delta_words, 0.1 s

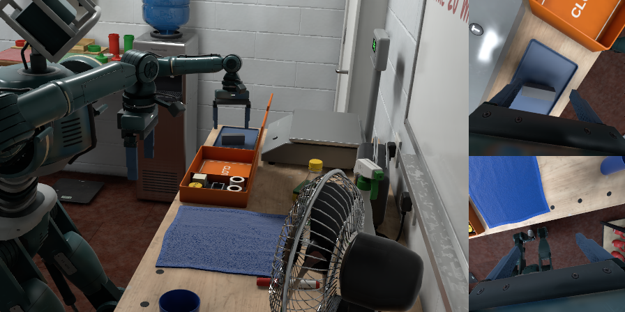R -178 490 1148, 0 100 0, -14 0 -99, 110. L 17 650 1877, 2 99 -17, -99 0 -14, 94. Base. Camera 1612, 2 38 93, 100 -4 0

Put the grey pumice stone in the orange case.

L right 7 down 3 away 25 tipaway 0 B500500500
